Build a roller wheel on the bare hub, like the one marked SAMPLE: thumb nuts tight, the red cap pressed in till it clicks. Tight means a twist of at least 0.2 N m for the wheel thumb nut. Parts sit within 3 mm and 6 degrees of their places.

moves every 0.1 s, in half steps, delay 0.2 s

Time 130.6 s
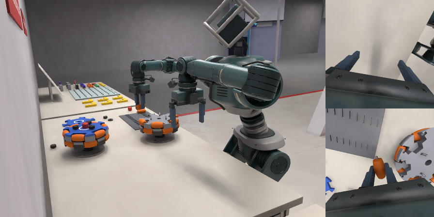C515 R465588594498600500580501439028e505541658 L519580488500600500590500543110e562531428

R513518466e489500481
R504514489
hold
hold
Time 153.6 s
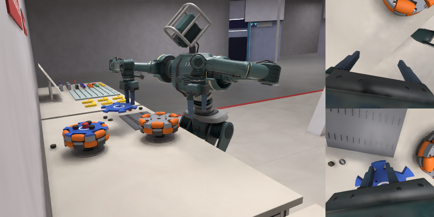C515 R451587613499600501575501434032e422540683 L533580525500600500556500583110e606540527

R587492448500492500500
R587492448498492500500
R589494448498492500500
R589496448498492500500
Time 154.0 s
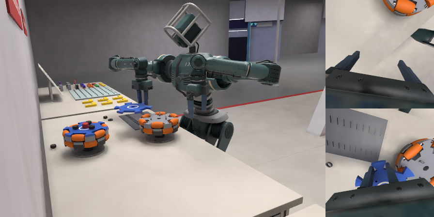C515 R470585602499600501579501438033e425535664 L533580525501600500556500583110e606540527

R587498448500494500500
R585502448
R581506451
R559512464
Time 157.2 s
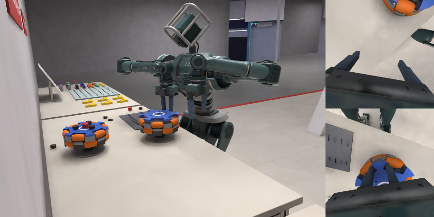C515 R500591583500600500582500443033e443536632 L533580525500600500556500583110e606540527

R500506500
R500506500500500498500
hold
hold
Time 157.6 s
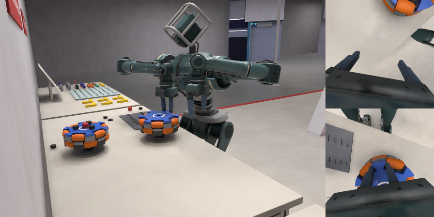C515 R500592583501600502582500443033e443537631 L533580525500600500556500583110e606540527

R500498500502500500500
hold
R500500500
R500502500500500500514
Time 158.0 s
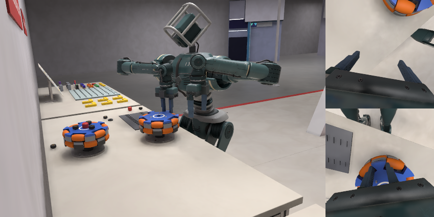C515 R500592583501600501582500443033e443537632 L533580525500600500556500583110e606540527

R500502500500500500510
hold
hold
R500492500
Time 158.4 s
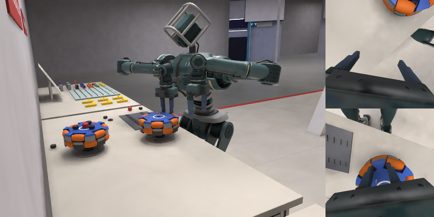C515 R500592583501600502582500443042e443537631 L533580525500600500556500583110e606540527

R500480500
R494470503
R482468513
R462476530500492500500
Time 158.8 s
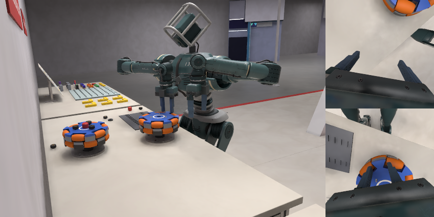C515 R500591583501600502582500443043e443536631 L533580525500600500556500583110e606540527

R435488551500476498500
R417500566500460498500
R410506571500448500500
R410510571498442500500e448516605
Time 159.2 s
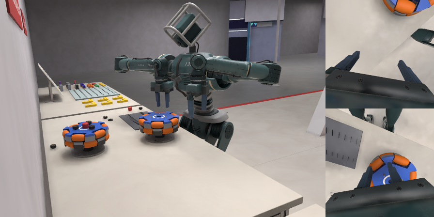C515 R492586589501600502586500450043e437535640 L533580525500600500556500583110e606540527

R410514571498440500500e456516610
R410516571500436500500
R410518571500434500500
R410518571498434500500
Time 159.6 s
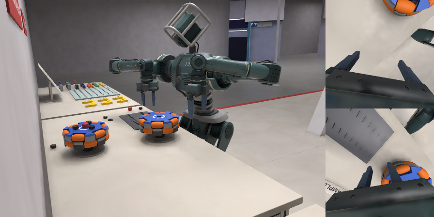C515 R473588604501600501599499488043e425539662 L533580525500600500556500583110e606540527

R410520571498434500500
R410522571498432500500
R410522569500432500500
R410522569500434502500e519508596
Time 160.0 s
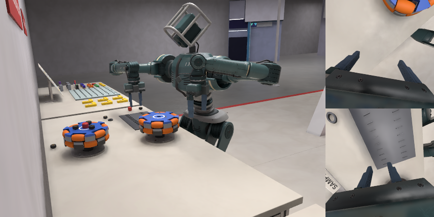C515 R454591619501600500594499535043e422545687 L533580525500600500556500583110e606540527

R411524568498434502500e524504591
R411526568498436502500e529504584
R411528568498438502500
R410530569498440502500
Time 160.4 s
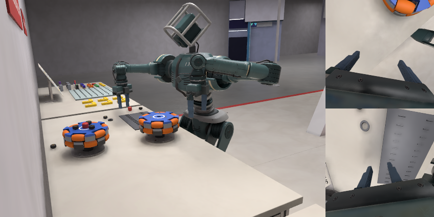C515 R435596634501600500566499575043e426547708 L533580525500600500556500583110e606540527

R411534568500442500500
R415538566500454502500
R420542561498472502500
R437542548
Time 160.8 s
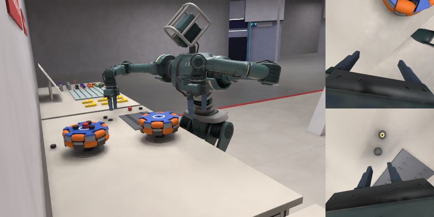C515 R416603649501600500528500596043e432549722 L533580525500600500556500583110e606540527

R462534530
R484522513
R494510503
hold
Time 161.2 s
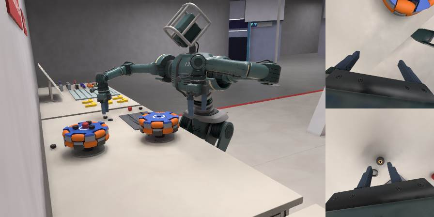C515 R403611659500600500516500599043e435550727 L533580525500600500556500583110e606540527

hold
hold
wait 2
R502514500502498500500
R502530500
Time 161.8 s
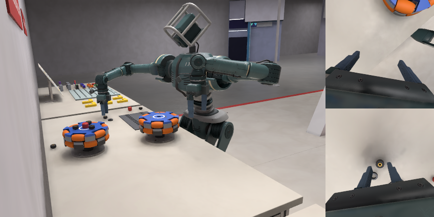C515 R402613660500600500516500599043e435551727 L533580525500600500556500583110e606540527

R502534500
R500528500
R500516500
hold
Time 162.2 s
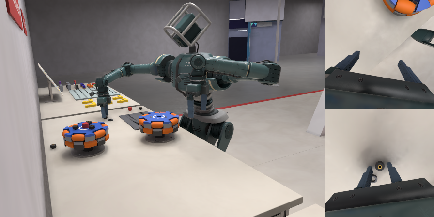C515 R402617660500600501515499599043e434552726 L533580525500600500556500583110e606540527

hold
R500500502500500500460
R500500502500500500460
R500500500500500500464
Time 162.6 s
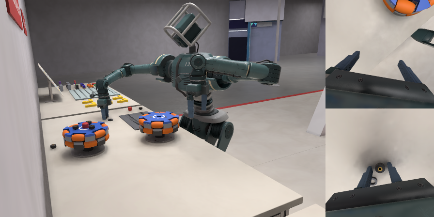C515 R402619660500600501515499599043e434552726 L533580525500600500556500583110e606540527

hold
hold
hold
hold
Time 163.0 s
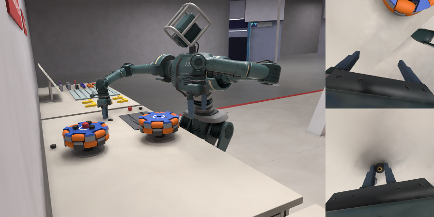C515 R402619660500600501515499599025e434552726 L533580525500600500556500583110e606540527

hold
R504482497
R510462488500498500500
R533446466500488500500
R556442443500476500500e482486473
R570446428500464500500 L500500500
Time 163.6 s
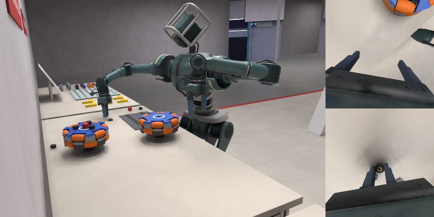C515 R404614658500600500514500599025e434552726 L533580525500600500556500583110e606540527

R575452424500456498500
R579460421500450498500
R578464419500448498500
R580468419500446500500
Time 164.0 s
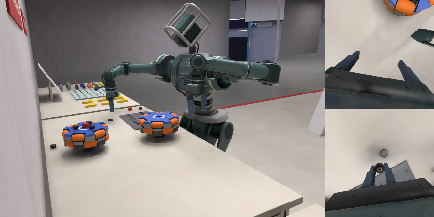C515 R419603643500600501486499599025e430549719 L533580525500600500556500583110e606540527

R580468419498444500500e472488413
R581470421498442498500e481482406
R581472421500442498500
R580474419500444500500
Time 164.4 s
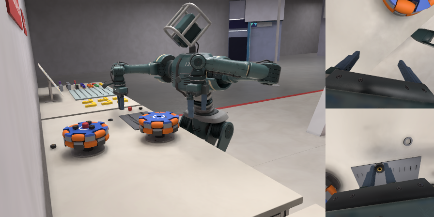C515 R436596625499600500448500585025e424548701 L533580525500600500556500583110e606540527

R582476416500444500500
R582476416498442498500
R580478417498442498500
R580480419498444500500e528482392
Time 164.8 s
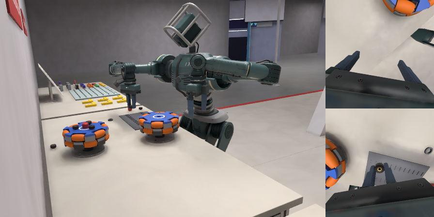C515 R453591608499600501417499556025e422545678 L533580525501600500556500583110e606540527

R582482416500446500500e538480391 Le502494502
R582482416500448500500e546486394
R582486416498450498500e555490398
R582490416498452498500e562490405
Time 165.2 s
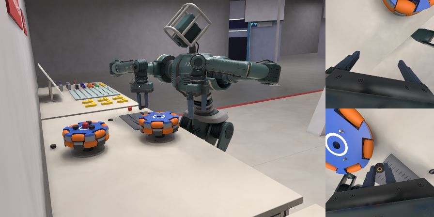C515 R471586590500600501402499518025e428542654 L533580525500600500556500583110e606540527

R582492416498458500500
R578498419498474500500
R571506426498488500500
R549514448
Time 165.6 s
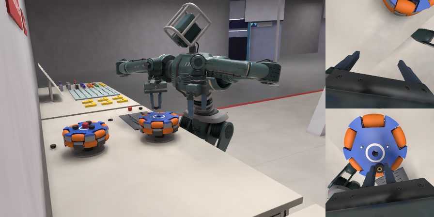C515 R488584572500600501401500485025e441540633 L533580525500600500556500583110e606539527

R526518472
R508514489
hold
hold
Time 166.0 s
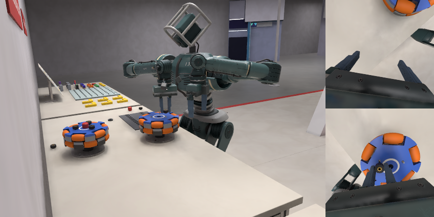C515 R498587563499600501402500482025e453541622 L533580525500600500556500583110e606539527

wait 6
R500500498
R499500494
R499500492498500500500
R498502490
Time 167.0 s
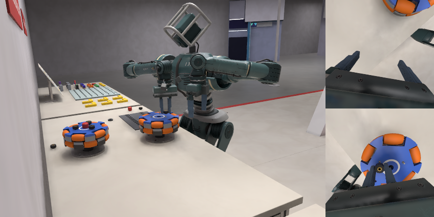C515 R498587563500600500402500483025e453541622 L533580525500600500556500583110e606539527

R499504492
R501506496
R500506500
R500508500
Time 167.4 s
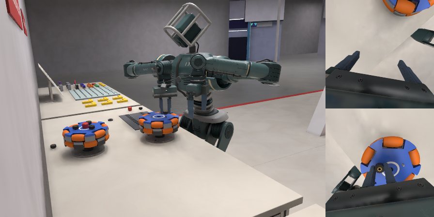C515 R497588561499600500402499483025e454541621 L533580525500600500556500583110e606539527

R500510500
R500512500
R500510500
R500510498
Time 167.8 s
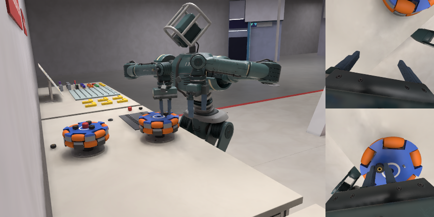C515 R498589561499600499402499483025e454542621 L533580525500600500556500583110e606539527

R500508498
hold
R500500498
hold
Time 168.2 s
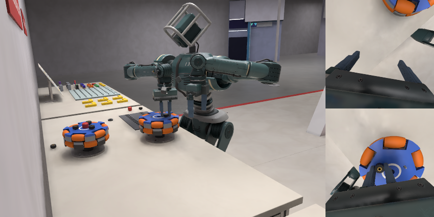C515 R498591561499600500402499483025e454543621 L533580526500600500556500583110e606539527

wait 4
R500500498498546500500
R500500498498592500500
R500500498500610500500
R500500500500610500500e498494502
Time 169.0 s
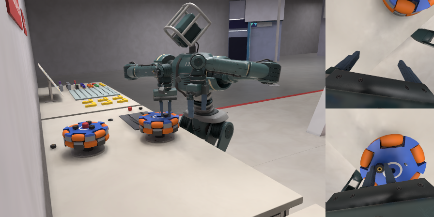C515 R498591561499600500400499505025e454543621 L533580526500600500556500583110e606539527

R500500500500612500500
R500500500500612502500
R500500500500612500500
R500500500500612500500e500496500
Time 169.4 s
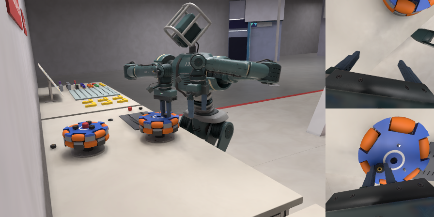C515 R498591561499600500435500576025e454543621 L533580525500600500556500583110e606539527

R500500500500612500500
R500500502500612500500
R500500502502612500500e502494500
R500500502502612500500
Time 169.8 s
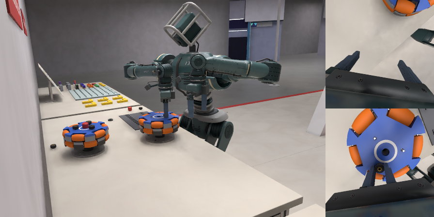C515 R498591561499600500511501599025e454542621 L533580525500600500556500583110e606538527

R502500502500612500500
R502500502502610500500
R502500502502610500500e500492502
R502500502500612500500
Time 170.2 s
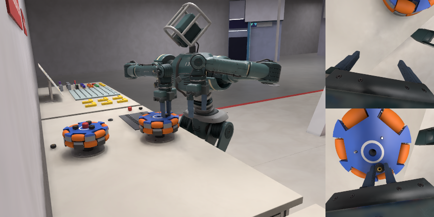C515 R498591560499600500580501560025e454542621 L533580525500600500556500583110e606539527

R502500502500612500500
R502500502500612498500
R504500499500610498500e500496500
R504500499500610500500
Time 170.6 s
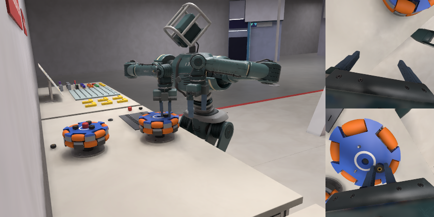C515 R498591560499600500598501482025e454541621 L533580525500600500556500583110e606539527

R504500499500612498500e500494500
R504500499500612498500
R504500499500610498500e500488502
R504500499500610498500
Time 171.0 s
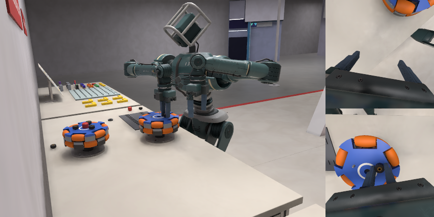C515 R497591560499600500554501416025e454540621 L533580526500600500556500583110e606539527

R502500498500612500500
R502500498500604500500
R502500498500566500500
R502500498500526500500
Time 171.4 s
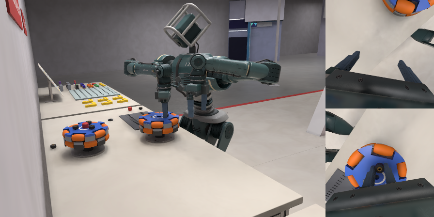C515 R497591561499600500477500403025e454538622 L533580526500600500556500583110e606539527

hold
hold
R500500500500500500500
hold
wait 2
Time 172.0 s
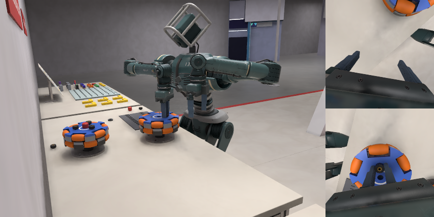C515 R497591561499600500457500410025e454538622 L533580525500600500556500583110e606539527

R500500500500500500514
R500500500500500500509
hold
hold
R500500500500496500500
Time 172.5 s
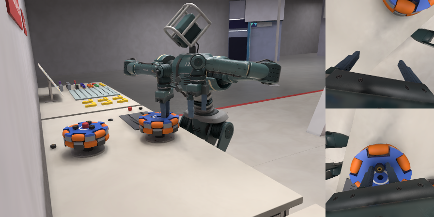C515 R497591561499600500457500410034e454538622 L533580525500600500556500583110e606539527

R502500498500460500500
R504500497500418500500
R504500497500394500500
R502500498500388500500e500506500
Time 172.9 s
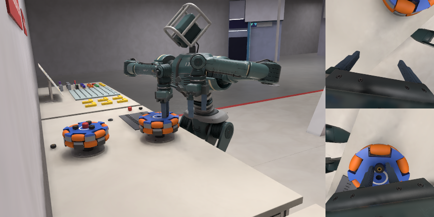C515 R498591560499600500476500403034e454538622 L533580525500600500556500583110e606539527

R500500500500386500500
R500502500500386500500
R502502502500386500500e500504500
R502500500500388500500
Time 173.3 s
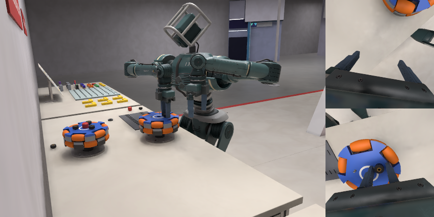C515 R498591560499600500555500416034e454540621 L533580525500600500556500583110e606539527

R500498500500388500500
R500500502500388500500e500500500
R498502502500386500500
R498500500500386500500
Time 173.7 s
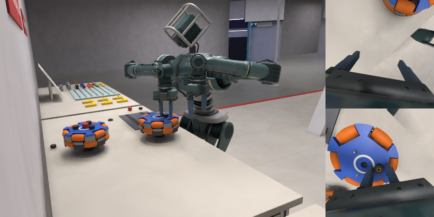C515 R498591560500600500599501483034e454541621 L533580525500600500556500583110e606539527

R500500500500386500500
R500500500500388500500e500500500
R500500502500388500500
R500500500500386500500
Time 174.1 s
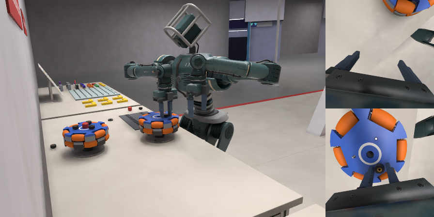C515 R498591561499600500579500562034e454542621 L533580525500600500556500583110e606540527

R500502500500386500500
R500500500500388500500e500500500
R500500500500388500500
R498500500498386500500
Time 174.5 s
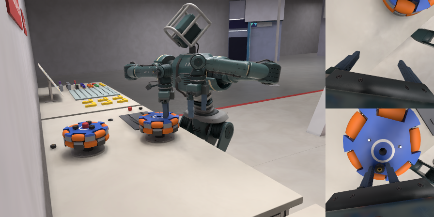C515 R498591561499600500508500600034e454543621 L533580525500600500556500583110e606540527

R500500500498386500500
R500500500500388500500e498496502
R500500500500388500500
R500500498500386500500
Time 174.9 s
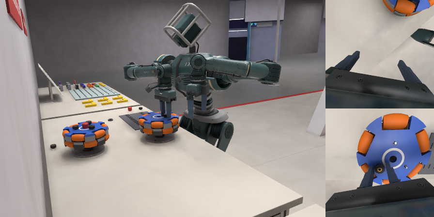C515 R498591561499600499432500573034e454544621 L533580525500600500556500583110e606539527

R500500498500386500500
R500500500500390500500
R500500500500424500500e498496502
R500500500498468500500
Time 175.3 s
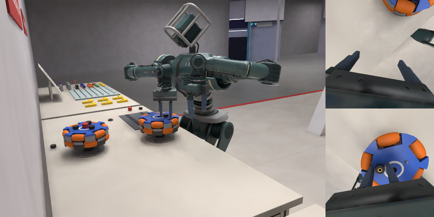C515 R498591560499600500400499499034e454544621 L533580525500600500556500583110e606539527

R500500500
R500500500500500500500
hold
R500500500500500500466
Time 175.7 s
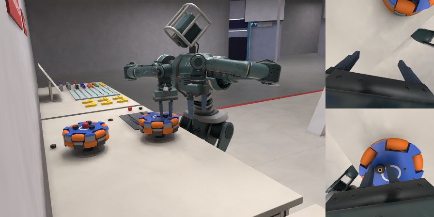C515 R498591561499600499403499475034e454544621 L533580525500600500556500583110e606539527

hold
hold
hold
R502500500500504500500
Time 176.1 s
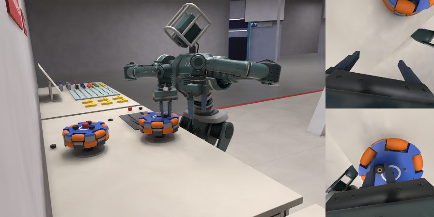C515 R498591560499600499403499475025e454544621 L533580525500600500556500583110e606539527

R502500500500538500500
R500500500500582500500
R500500500500606500500
R502500502500612500500e498496502
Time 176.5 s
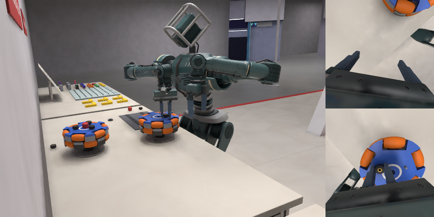C515 R498591560499600499400499494025e454544621 L533580525500600500556500583110e606539527

R502500502500614500500
R502500502500612500500
R502500500500612498500e500500500
R502500500500614498500
